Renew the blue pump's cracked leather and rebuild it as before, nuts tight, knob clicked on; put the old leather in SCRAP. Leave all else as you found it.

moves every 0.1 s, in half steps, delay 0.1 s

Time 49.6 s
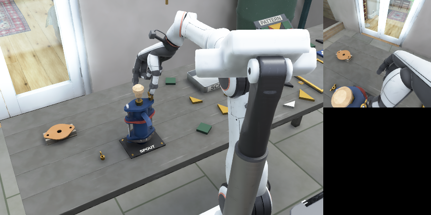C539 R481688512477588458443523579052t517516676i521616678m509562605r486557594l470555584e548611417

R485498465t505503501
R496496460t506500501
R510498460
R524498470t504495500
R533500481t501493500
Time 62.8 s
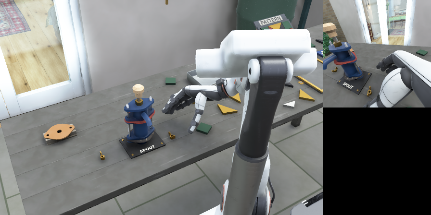C539 R515718503443570457438499579123t521495676i530638679m506640678r482640673l460641649e562614425

R466474496484508531500t500513500i500492499m500488500r500488500l500492503
R462472496484508534500t500512500i500489500m500488500r500488500
R462472496486508533500t500505500i500488500m500495500r500495500l501493503
R462474493484508531500t500504500i500495500m500495500r500495500l500492502
R468476494485508529500t500503500i500496500r500496500
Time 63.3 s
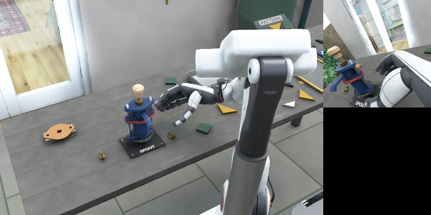C539 R504710502424545454445493583092t521510677i530623678m506624678r482625673l461630654e562617431

R476482496488506522500t500503500i500499500m500498500
R484488498493504514500t500501500i500498500m500499500
R493494497t500502500m500499500
Rt500506500i500496500m500498500
Rt499500500i500499500m500499500
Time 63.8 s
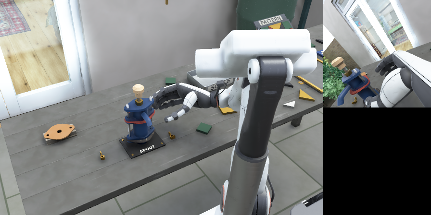C539 R499706502417531454450492586084t522515677i530620678m506620678r482621673l461624655e562618433

Rt500498500
R491502494
R476508485
R455514474
R440518465
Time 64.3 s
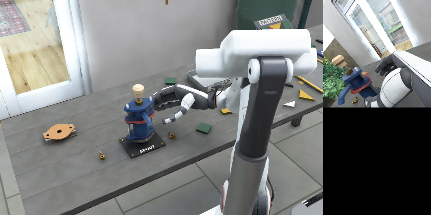C539 R494708499417531454449492586086t521513677i530619678m506620678r482621673l461624655e560618433

R437520465500498500500
R450516470
R463512476t500505500i500495500m500495500r500495500l500494500
R474508481
R482506487t500505500i500495500m500495500r500495500l500494500
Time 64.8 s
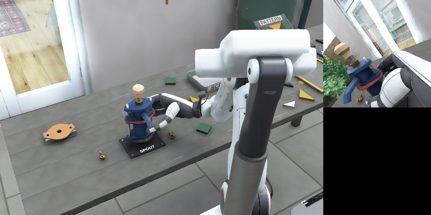C539 R481712492417531453449492585078t521516677i530616678m506616678r482617673l461619655e555617432

Rt500504500i500495500m500495500r500495500l500494500
Rt500504500i500495500m500495500r500495500l500494500
R502498499t500504500i500495500m500495500r500495500l500494500
Rt500504500i500495500m500495500r500495500l500494500
Rt500504500i500495500m500495500r500495500l500494500
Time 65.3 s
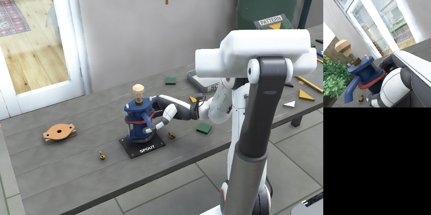C539 R480713491417531453449492585066t522522677i529609678m506609678r483611673l460611655e554617432

Rt500504500i500495500m500495500r500495500l500494500
Rt500504500i500495500m500495500r500495500l501494500
Rt500504500i500495500m500495500r500495500l501494500
Rt500504500i500499500m500495500r500495500l500495500
Ri500498500m499500500r500494500l500499500
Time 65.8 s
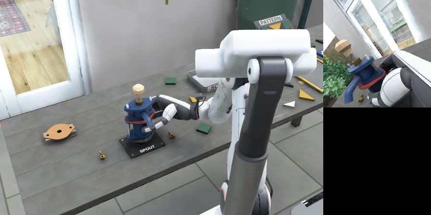C539 R480713491417531453449492585055t522526677i529603678m506602678r483602673l461601655e554617432

Rt501519497i500490498m500496499
Rt502534491i500482495m500492497
Rt503542488i500478494m501489496r500494499
Rt503540488i499478494
Rt503541487i499476494m500487496l500498500
Rr500494498
hold
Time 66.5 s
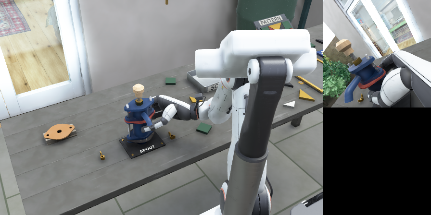C539 R480713491417531453449492585050t522530676i530602678m506602677r482597673l461599655e554617432

R502496499
R500490500499502498500
R500484500497504495500
R500474500496504493500
R501464497497504495500
R501452497498502497500t507542488m501488497r501495499
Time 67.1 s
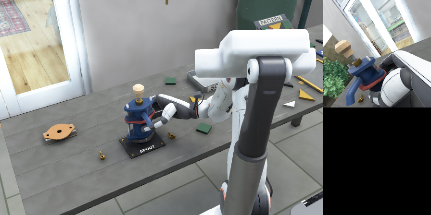C539 R480711491417533454450496587051t518529676i529600678m505601677r482598673l461598655e554615428

R502438499
R503432501
R503436501
R503438501
R502440499
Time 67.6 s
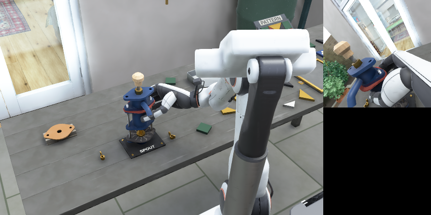C539 R480698491418534455451497587051t517529676i529600678m505602678r482599673l461598655e554611417

R502438499
R502440499
R503438501
R503438501
R503446498
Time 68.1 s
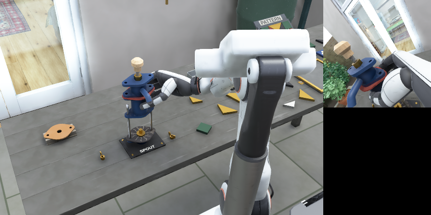C539 R480682491418534455451497587051t517529676i529600678m505602678r482599673l461598655e555608406

R502454499
R502470499
hold
R503494498
hold
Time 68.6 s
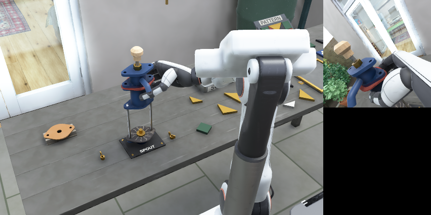C539 R480675491418534455451497587051t517529676i529600678m505602678r482599673l461598655e555607402

hold
hold
R504492500
hold
hold
hold
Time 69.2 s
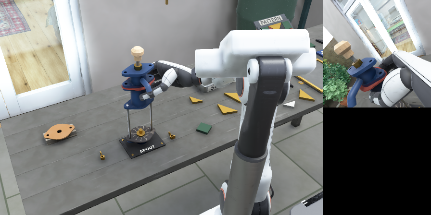C539 R480675491418534455451497587051t517529676i529600678m505602678r482600673l461598655e555607403

R503478498499500498500
R503462501
R499452506499500498500
R492456517499502498500
R479470542499504498500
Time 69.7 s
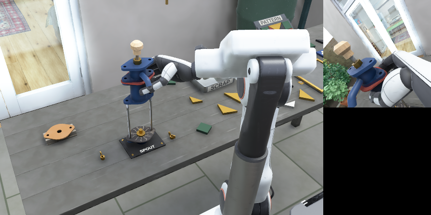C539 R479668492418534454451498587050t517529676i529600678m505602678r482600673l461598655e555607400

R470486564499506498500
R462496581500506500500
R459498584501508502500
R459508584500510500500
R460516583500510500500
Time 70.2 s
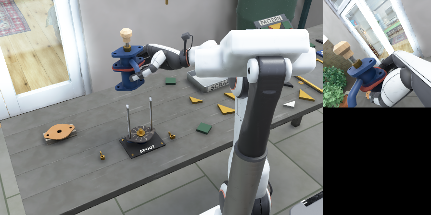C539 R468669514416535458455500589050t517529676i529600678m505602678r482600673l461598655e552611417

R464532578501510502500
R464542573501510502500
R467552567500510500500
R468554565
R470558564501508502500
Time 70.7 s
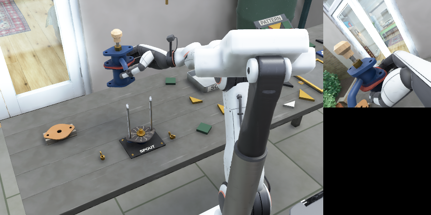C539 R459681532414535462459500591050t517529676i529600678m505602678r482600673l461598655e547618433

R470558564501510502500
R470558564
R470556564500508500500
R470560564502510499500
R471556559
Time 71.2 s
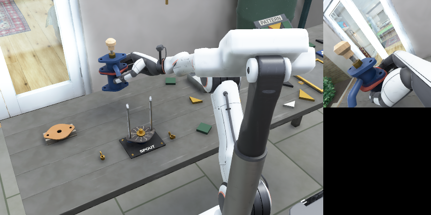C539 R449699551413535466464500593050t516529676i529600678m505602678r482600673l461598655e541633451

R479556545501508502500
R488556529
R499550513
R502542503
R502530499
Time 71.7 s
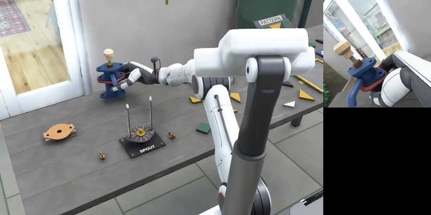C539 R445718560411534469467499594050t516529676i529600678m505602678r482600673l461598655e537648462

R502520499
R503510498
R504506500
R504504500
R503504498
